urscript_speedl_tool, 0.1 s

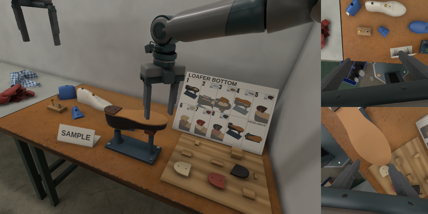R 21 301 504, 0 100 1, 90 0 44, 77. L -475 145 750, 0 100 0, 99 0 -16, 128. Base. Camera 521, 4 48 88, 100 -9 0

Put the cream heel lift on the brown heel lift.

speedl(in_tool([-0.184, 0.086, 0.079, -0.02, 0.00, -0.93]), a=5) # right
rq_move(102) # right
speedl(in_tool([0.000, 0.000, 0.000, 0.00, 0.00, 0.00]), a=5) # left
rq_move(0) # left
set_base([0.000, 0.000, 0.00])
